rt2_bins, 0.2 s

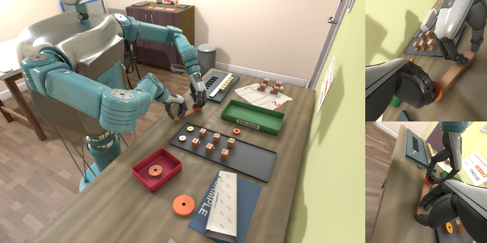R 420 20 30, 1 1 -100, 76 64 2, 18, tips 15 30 124, 24 63 125, 7 63 125. L 499 119 44, 0 0 -100, -70 71 0, 20, tips 15 -30 123, 24 -65 125, 6 -64 124. Base. Camera 654 -723 623, -21 75 -63, 97 24 -3

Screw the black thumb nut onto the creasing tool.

0 128 128 128 128 128 128 201 128 128 128 128 128 128 127 128 128 128 128 127 128 128 76 244 128 127 128 128 129 128 128 128 128 128 128 128
